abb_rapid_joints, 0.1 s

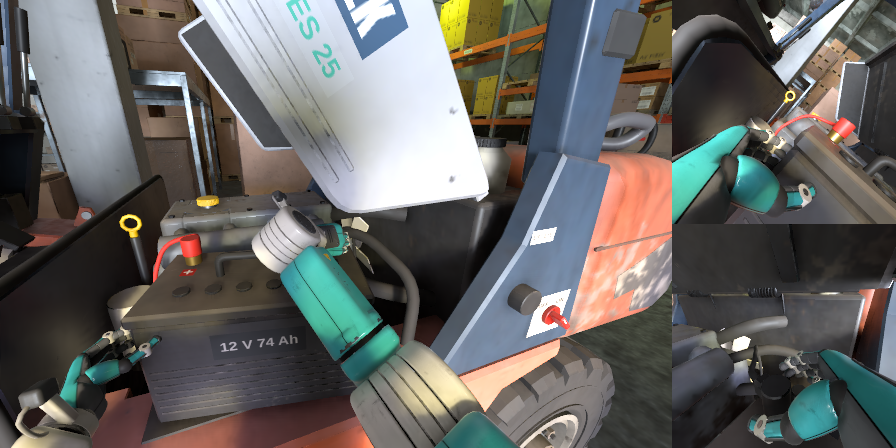R joints 86 1 -27 56 -26 -85 115, 582 -153 204, 83 0 -56, 6 -100 8, 47, tips 10 2 82, 14 60 83, 3 60 83, -8 70 80, -19 68 68. L joints 38 28 -24 108 -5 -32 133, 495 103 148, 66 -75 9, -75 -66 1, 33, tips 11 -8 82, 14 -50 83, 3 -52 83, -8 -52 80, -18 -46 72. Torso joints 157. Head -20 20. Camera 165 -30 393, 88 -32 -34, -34 -94 0
T_ROB_R: MoveAbsJ [85.6,1.3,-27.4,55.8,-25.6,-84.8,114.9], vmax, fine, tool0;
T_ROB_R: g_MoveTo 47.4;
T_ROB_R: Set_thumb [10.0,2.2,81.9];
T_ROB_R: Set_index [14.0,59.6,82.7];
T_ROB_R: Set_middle [2.8,59.5,83.0];
T_ROB_R: Set_ring [-8.3,70.3,80.2];
T_ROB_R: Set_little [-18.6,68.1,67.9];
T_ROB_L: MoveAbsJ [38.3,28.4,-24.3,108.3,-5.3,-32.1,132.6], vmax, fine, tool0;
T_ROB_L: g_MoveTo 33.3;
T_ROB_L: Set_thumb [11.4,-8.1,82.1];
T_ROB_L: Set_index [13.9,-50.4,82.8];
T_ROB_L: Set_middle [2.9,-52.3,82.8];
T_ROB_L: Set_ring [-8.3,-51.8,80.2];
T_ROB_L: Set_little [-18.3,-46.0,72.1];
Set_torso [156.8];
Set_head [-20.1,20.0];

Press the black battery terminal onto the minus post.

T_ROB_R: MoveAbsJ [85.8,1.2,-27.4,55.5,-25.5,-84.8,114.9], vmax, fine, tool0;
T_ROB_R: g_MoveTo 47.3;
T_ROB_R: Set_thumb [9.8,2.3,81.7];
T_ROB_R: Set_middle [2.6,59.8,82.5];
T_ROB_R: Set_ring [-8.3,70.6,80.5];
T_ROB_R: Set_little [-18.1,68.7,67.1];
T_ROB_L: MoveAbsJ [38.4,27.8,-24.3,108.0,-5.7,-32.3,132.6], vmax, fine, tool0;
T_ROB_L: g_MoveTo 18.3;
T_ROB_L: Set_thumb [9.5,-21.6,80.1];
T_ROB_L: Set_index [13.4,-43.3,81.4];
T_ROB_L: Set_middle [2.8,-48.2,82.4];
T_ROB_L: Set_ring [-8.4,-52.0,80.1];
T_ROB_L: Set_little [-18.3,-45.7,72.0];
